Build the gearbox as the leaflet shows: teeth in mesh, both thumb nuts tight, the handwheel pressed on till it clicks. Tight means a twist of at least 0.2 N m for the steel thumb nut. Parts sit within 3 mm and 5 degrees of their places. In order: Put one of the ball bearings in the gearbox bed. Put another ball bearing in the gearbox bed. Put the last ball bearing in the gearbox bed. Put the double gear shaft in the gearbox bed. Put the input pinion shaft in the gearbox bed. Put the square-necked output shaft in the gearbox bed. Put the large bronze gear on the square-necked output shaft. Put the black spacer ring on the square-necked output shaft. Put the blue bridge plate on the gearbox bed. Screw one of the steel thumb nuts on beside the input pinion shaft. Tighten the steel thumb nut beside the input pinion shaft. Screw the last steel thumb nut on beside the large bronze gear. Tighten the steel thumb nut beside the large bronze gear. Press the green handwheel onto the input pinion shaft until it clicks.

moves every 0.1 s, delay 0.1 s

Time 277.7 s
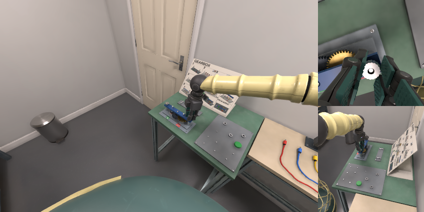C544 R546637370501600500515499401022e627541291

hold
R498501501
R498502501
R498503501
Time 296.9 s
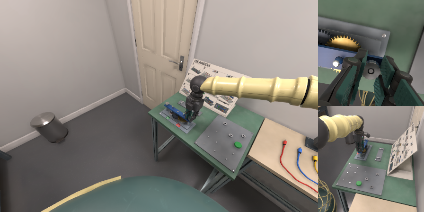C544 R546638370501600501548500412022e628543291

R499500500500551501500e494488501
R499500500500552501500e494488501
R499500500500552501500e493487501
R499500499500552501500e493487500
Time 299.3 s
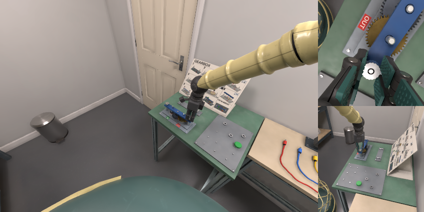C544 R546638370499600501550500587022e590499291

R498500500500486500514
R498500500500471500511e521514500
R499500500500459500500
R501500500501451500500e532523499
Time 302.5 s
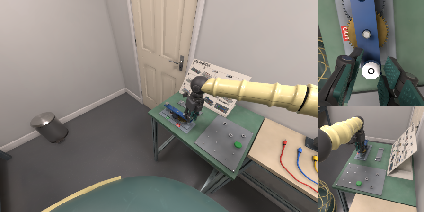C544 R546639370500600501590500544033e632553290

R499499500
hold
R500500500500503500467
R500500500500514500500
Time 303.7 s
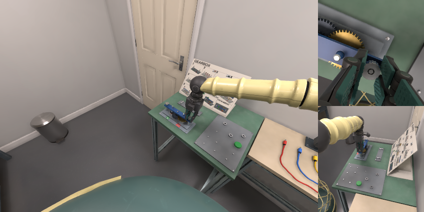C544 R546639370501600501564500423022e629545291

R499499500500551500500
R499499500500551501500e494487501
R499499500500552501500e495488500
R500499500500552501500e494487500
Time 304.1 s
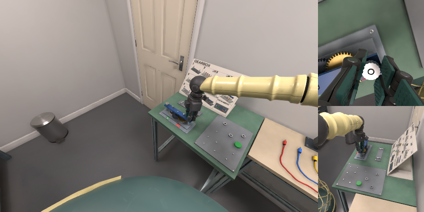C544 R546639370501600500492500400022e627540291

R499499499500552500500e493488501
R499499499500552500500
R499499499500551501500e491483500
R499499499499551501500e491486501
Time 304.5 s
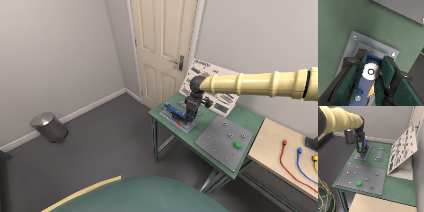C544 R546639370501600499424500435022e623533291

R499499499499552501500e490485501
R499499499499552501500e489482500
R499499499499551500500e488482500
R499499499499551500500e488483500
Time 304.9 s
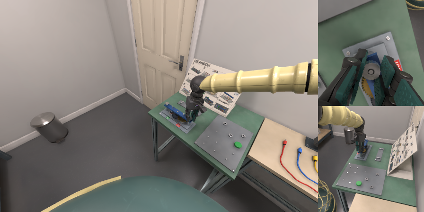C544 R546639370500600499400500506022e619526291

R498499500500552501500
R498499500500552501500e484479500
R498499500500552501500
R498499500500551501500e482479500
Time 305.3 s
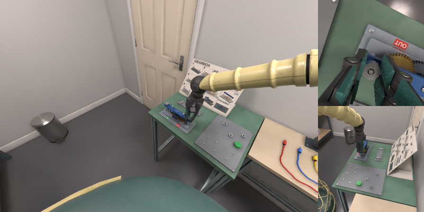C544 R546639370499600500434500575022e611517291

R498499500500551501500
R498500500500552501500e477478500
R498500500500552501500
R498500500500551501500e471477500
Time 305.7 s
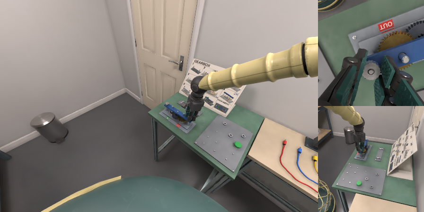C544 R546639370499600500505500600022e601507292

R498500500500548501500e472479500
R498500500500530500500
hold
R498499500500501500500
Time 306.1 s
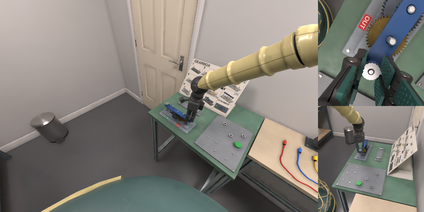C544 R546639370499600501549500587022e593501291

hold
R500500500500500500500
hold
hold
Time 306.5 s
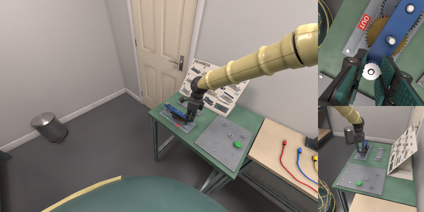C544 R546639370499600501550500587022e593501291

hold
R498500500500486500515
R498499500500471500511e520514500
R499500500500459500500
R501501500500452500500e529523500
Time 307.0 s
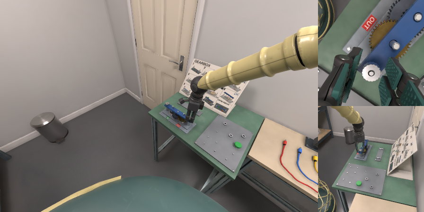C544 R546639370499600501523500597033e600506291

R500500500500449500500e529525500
R499499500500449499500e527525500
R500500500500449499500
R500501500500448500500e521523500
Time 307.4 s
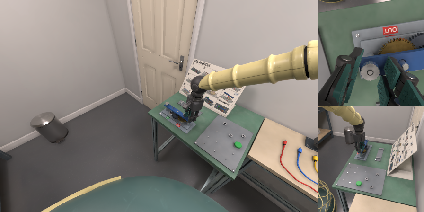C544 R546639370499600499450500586033e611516291

R500500500500448500500e520524500
R500500500501449500500
R500500500501449500500e514520500
R499500499500448499500e514521500
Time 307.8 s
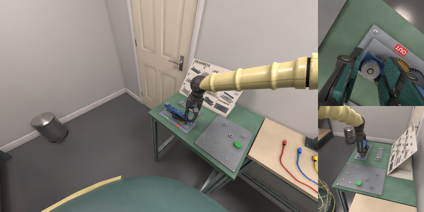C544 R546639370499600499403499526033e618525291

R500501499500448499500
R500501500500449499500e511518500
R500500500500449500500
R500500500500448500500e509516500
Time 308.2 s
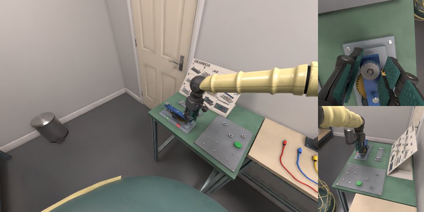C544 R546639370500600499413500451033e623533291

R500500500501448499500e508515500
R499500500501449499500e507515500
R500500500500449499500
R500500500500448500500e507514499
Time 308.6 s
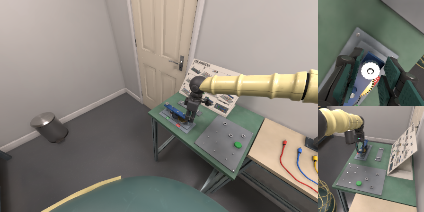C544 R546639370501600500472500404033e626539291

R500500500500448500500e508515499
R501501500500449500500e507514499
R500500500500449499500e505513500
R499500499500448499500
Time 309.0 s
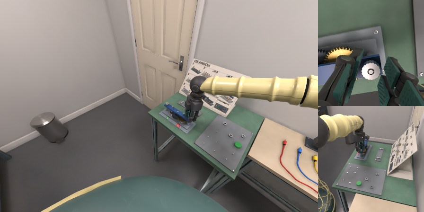C544 R546639370501600500548500412033e629546291

R499499500501448500500e504509499
R500500500500448500500e506512498
R501501500500449500500e505513499
R500500501500449500500e504509499
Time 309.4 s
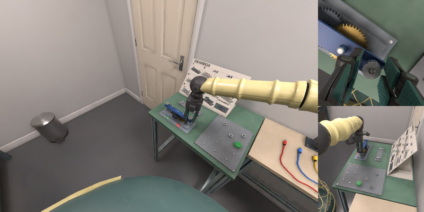C544 R546639370501600501596500471033e631550290

R499500500501448500500e504510499
R499500500501452499500e504510499
R500500500500470499500
R500500500500489500500
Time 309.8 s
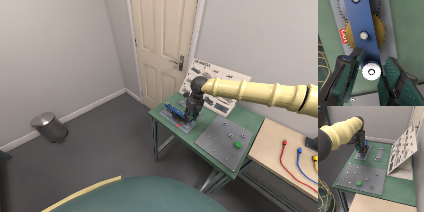C544 R546639370500600502591499541033e632553290

hold
hold
R500499500500514500467
R500499500500529500500e498496501
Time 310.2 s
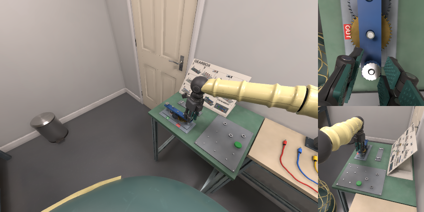C544 R546639370499600501590500543033e632553290

R499499500500540500500
R500500500500547500500e496491501
R500500500499551501500
R500500500499551501500e496491501
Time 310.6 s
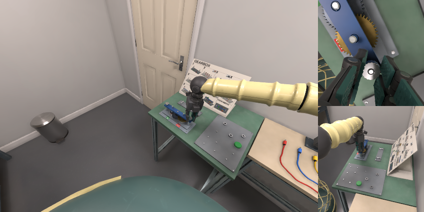C544 R546639370501600501598500481022e631549290

R499500500500551500500e496491501
R499500500500551500500e496490501
R499500500500551500500e495489501
R499500500500551500500
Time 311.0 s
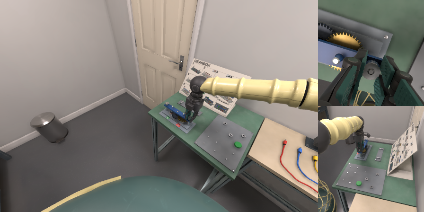C544 R546639370501600500558500418022e629545291

R499500500500551501500e494488501
R499500500500551501500e496490500
R499500500500551501500e495491501
R499500499500551501500
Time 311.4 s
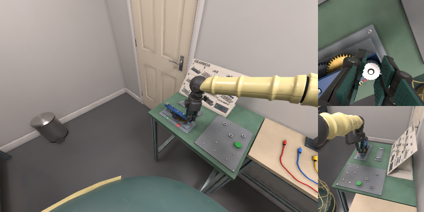C544 R546639370501600500485500401022e626540291

R499500499500551501500e493486500
R499500500499551500500e494488500
R499500500499551501500
R499500500500551501500e492485500
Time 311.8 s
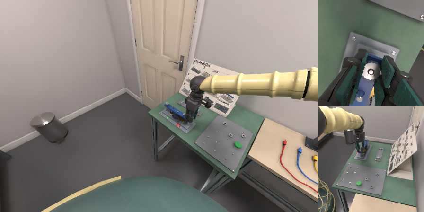C544 R546639370501600499420500440022e623533291

R499500499500552501500
R499500499500551501500e490484500
R499500500499551501500e490485500
R498500500499551501500e488483500
